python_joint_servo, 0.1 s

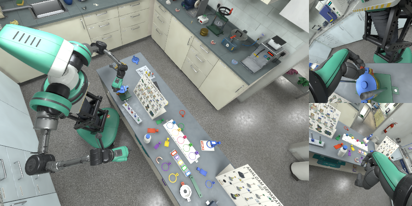R joints 32 79 -7 103 89 -78 -7, 466 -400 321, 0 0 -100, 92 39 0, 15, tips 17 26 106, 17 68 108, 6 44 74, -10 40 66, -22 39 60. L joints 16 59 -28 127 94 -83 -62, 274 154 113, -5 0 -100, 34 94 -2, 3, tips 15 -36 124, 23 -53 125, 6 -56 125, -10 -42 56, -22 -42 51. Torso joints 333. Base. Camera 574 -509 1214, 4 46 -88, 99 10 10
right.servo_j([0.560, 1.373, -0.119, 1.800, 1.560, -1.356, -0.115])
right.gripper.move(0.015)
right.move_thumb(0.017, 0.026, 0.106)
right.move_index(0.017, 0.068, 0.108)
right.move_middle(0.006, 0.044, 0.074)
right.move_ring(-0.010, 0.040, 0.066)
right.move_little(-0.022, 0.039, 0.060)
left.servo_j([0.281, 1.030, -0.482, 2.219, 1.640, -1.456, -1.087])
left.gripper.move(0.003)
left.move_thumb(0.015, -0.036, 0.124)
left.move_index(0.023, -0.053, 0.125)
left.move_middle(0.006, -0.056, 0.125)
left.move_ring(-0.010, -0.042, 0.056)
left.move_little(-0.022, -0.042, 0.051)
torso.move(0.333)
base.move(0.000, 0.000, 0.000)

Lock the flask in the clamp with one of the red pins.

right.gripper.move(0.016)
right.move_ring(-0.010, 0.040, 0.065)
right.move_little(-0.021, 0.039, 0.060)
left.servo_j([0.267, 1.033, -0.486, 2.216, 1.631, -1.444, -1.099])
left.gripper.move(0.000)
left.move_thumb(0.015, -0.049, 0.120)
left.move_index(0.022, -0.048, 0.123)
left.move_middle(0.006, -0.049, 0.122)
left.move_ring(-0.011, -0.042, 0.056)
left.move_little(-0.021, -0.041, 0.052)
